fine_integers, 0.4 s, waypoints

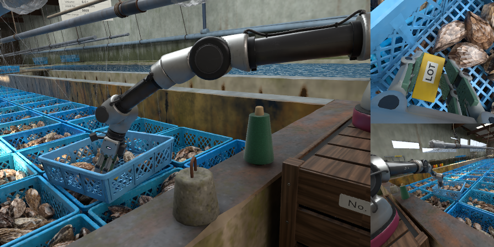R 1057 265 202, 33 28 -90, 64 -77 -1, 44. Camera 192 666 619, 69 -67 -27, -71 -70 -6
105712,26484,20168,-27429,-9977,-6203,4403

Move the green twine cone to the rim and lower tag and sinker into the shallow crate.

105731,26529,17653,-27431,-9946,-6261,3576
